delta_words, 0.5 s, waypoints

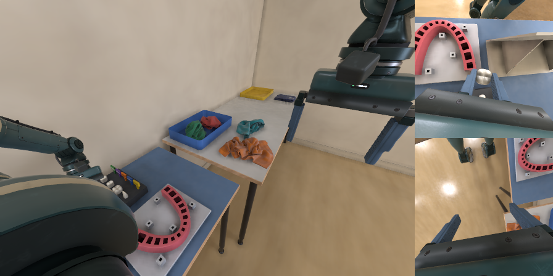R 219 152 230, 0 100 0, -82 0 58, 110. L -384 461 320, 36 82 -44, -77 0 -64, 32. Base. Camera 646, 0 52 85, 100 0 0

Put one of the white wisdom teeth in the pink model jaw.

R right 0 L right 30 down 45 ccw 21 close 3 B500500500
